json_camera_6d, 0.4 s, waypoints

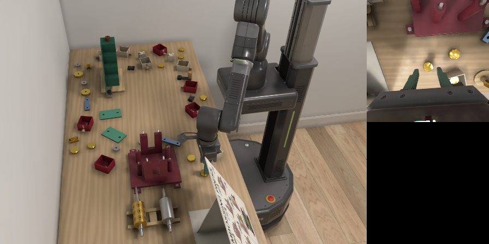R 78 156 1392, -2 74 67, -18 -66 73, 46. Base. Camera 1097, 2 -74 -67
{"arm": {"position": [0.078, 0.156, 1.392], "rotation": [-0.983, 0.112, -0.146, -0.184, -0.661, 0.727], "gripper": 0.046}, "base": [0.000, 0.000, 0.000]}

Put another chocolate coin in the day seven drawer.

{"arm": {"position": [0.076, 0.180, 1.415], "rotation": [-0.983, 0.110, -0.147, -0.183, -0.660, 0.729], "gripper": 0.046}, "base": [0.000, 0.000, 0.000]}
